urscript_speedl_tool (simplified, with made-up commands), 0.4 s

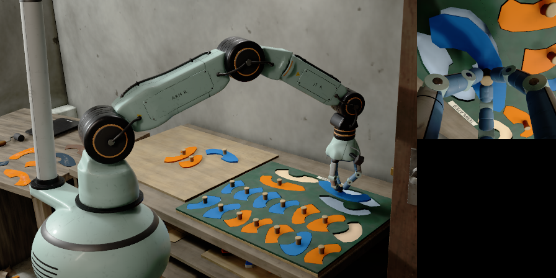R 338 735 1487, -5 100 1, -97 -5 24, 11, tips 0 -13 146, 12 7 146, -12 6 146. Base. Camera 817, -2 36 93, 100 6 0

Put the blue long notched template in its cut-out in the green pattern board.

speedl(in_tool([0.000, 0.000, 0.000, 0.00, 0.00, 0.00]), a=5)
rq_move(255)
set_thumb([0.000, 0.000, 0.000])
set_index([0.000, 0.000, 0.000])
set_middle([0.000, 0.000, 0.000])
set_base([0.000, -0.018, 0.000])
